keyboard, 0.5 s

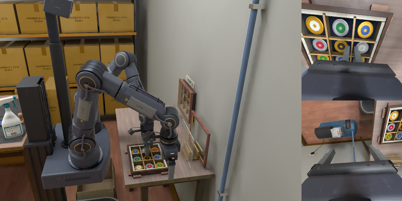R 75 674 800, 0 100 0, -18 0 98, 110. L -11 847 1125, -1 100 1, -18 -1 98, 13. Base. Camera 876, 1 43 90, 100 -1 0

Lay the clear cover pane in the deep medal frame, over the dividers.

R> d31 r11 w75 e22 x58 L> d1 r51 w56 x13
